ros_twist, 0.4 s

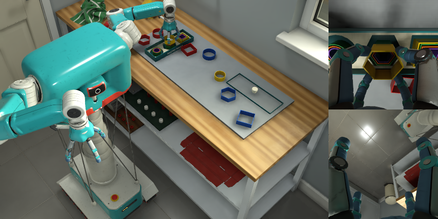R 431 -241 387, 0 0 -100, 0 100 0, 126, tips 0 -73 123, 72 0 123, 0 72 123, -72 0 123. L -104 643 79, -1 0 -100, -67 74 1, 56, tips 0 35 123, 35 0 123, 0 -35 123, -34 0 123. Base. Camera 1206 -560 1459, -50 44 -75, 67 74 -2

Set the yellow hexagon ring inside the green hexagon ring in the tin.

right_twist: {linear: {x: 0.000, y: 0.000, z: 0.000}, angular: {x: 0.00, y: 0.00, z: 0.00}}
right_gripper: {position: 0.126}
right_thumb: {thumb_x: 0.000, thumb_y: 0.000, thumb_z: 0.000}
right_index: {index_x: 0.000, index_y: 0.000, index_z: 0.000}
right_middle: {middle_x: 0.000, middle_y: 0.000, middle_z: 0.000}
right_ring: {ring_x: 0.000, ring_y: 0.000, ring_z: 0.000}
left_twist: {linear: {x: 0.000, y: 0.002, z: -0.017}, angular: {x: -0.03, y: -0.04, z: 0.00}}
left_gripper: {position: 0.042}
left_thumb: {thumb_x: 0.000, thumb_y: 0.000, thumb_z: 0.000}
left_index: {index_x: 0.000, index_y: 0.000, index_z: 0.000}
left_middle: {middle_x: 0.000, middle_y: 0.000, middle_z: 0.000}
left_ring: {ring_x: 0.000, ring_y: 0.000, ring_z: 0.000}
cmd_vel: {linear: {x: 0.000, y: 0.000}, angular: {z: 0.000}}
